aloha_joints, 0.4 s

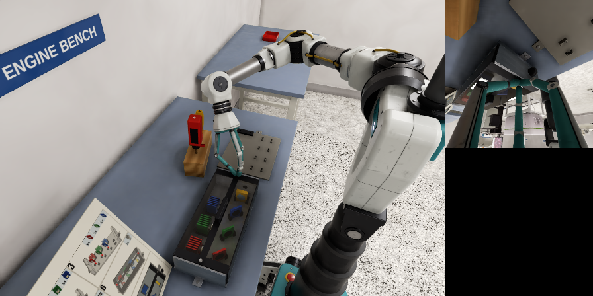R joints 81 45 -98 100 -65 76 27, 369 -43 75, -43 35 -83, -87 -41 28, 1, tips 0 -4 198, 3 4 198, -10 6 199. Torso joints 389. Base. Camera 148 557 741, 32 -68 -66, -90 -43 2
[1.416, 0.778, -1.703, 1.738, -1.135, 1.328, 0.474, 0.00, 0.000, -0.004, 0.198, 0.003, 0.004, 0.198, -0.010, 0.006, 0.199, 0.389, 0.000, 0.000, 0.000]

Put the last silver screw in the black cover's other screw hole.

[1.416, 0.779, -1.703, 1.725, -1.137, 1.333, 0.463, 0.00, 0.000, -0.001, 0.197, -0.003, -0.001, 0.196, 0.001, -0.001, 0.196, 0.389, 0.000, 0.000, 0.000]
